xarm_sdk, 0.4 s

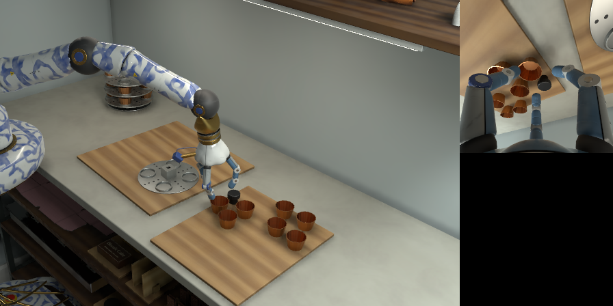R 439 -545 80, 12 -8 -99, 90 43 8, 60, tips 0 -38 146, 33 19 146, -33 19 146. Base. Camera -447 -1431 917, 63 60 -50, 70 -71 4
arm.set_servo_cartesian([439.2, -545.2, 80.4, 175.6, 7.2, 115.0])
arm.set_gripper_position(361)
arm.move_thumb(0.0, -38.1, 146.3)
arm.move_index(33.0, 18.8, 146.3)
arm.move_middle(-33.3, 19.1, 146.4)
base.move(0.0, 0.0, 0.0)

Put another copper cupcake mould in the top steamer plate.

arm.set_servo_cartesian([437.8, -559.8, 70.9, 175.5, 7.8, 115.9])
arm.move_thumb(0.0, -37.8, 146.2)
arm.move_index(32.7, 18.2, 146.2)
arm.move_middle(-33.1, 19.1, 146.3)
base.move(0.0, 0.2, 0.0)
